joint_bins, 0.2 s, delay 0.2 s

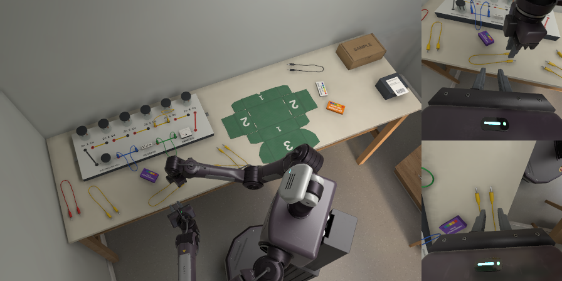R joints 32 -9 -15 68 3 -101 -49, 590 -65 940, 0 0 -100, -90 45 0, 27. L joints 81 51 -111 114 -13 -28 -88, 534 61 1002, 61 -46 -64, -60 -80 0, 27. Torso joints 837. Base. Camera 189 442 2612, 18 -42 -89, -92 -39 0

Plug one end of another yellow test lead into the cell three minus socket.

129 128 128 126 128 128 128 62 128 128 128 128 128 128 128 62 128 128 128 128
